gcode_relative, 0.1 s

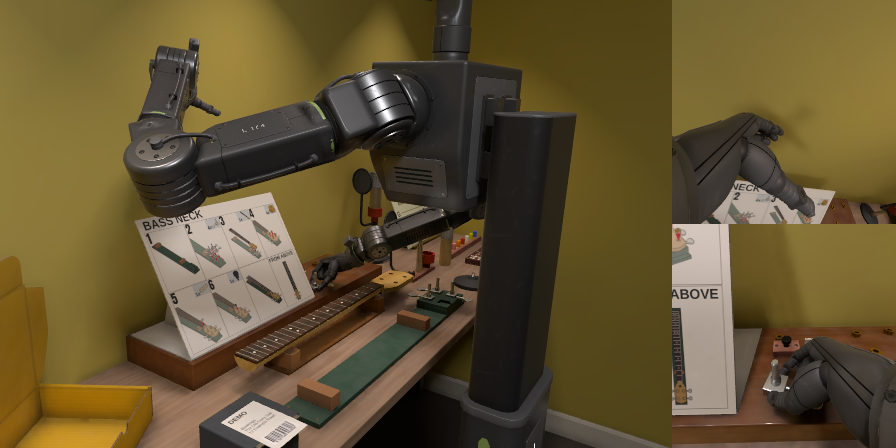R 479 -187 16, 19 62 -76, 95 -30 0, 12, tips 13 22 105, 14 57 105, 6 37 54, -8 34 49, -18 33 44. L 553 144 469, 13 -88 -46, -94 -25 23, 81, tips 13 10 103, 18 -89 104, 3 -89 105, -11 -90 102, -24 -88 86. Base. Camera -350 892 525, 56 -79 -24, -81 -59 3

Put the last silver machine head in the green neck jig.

T1 G91 G1 X-2.3 Y-2.1 Z10.6 A-0.2 B0.0 C-0.7 S0.0
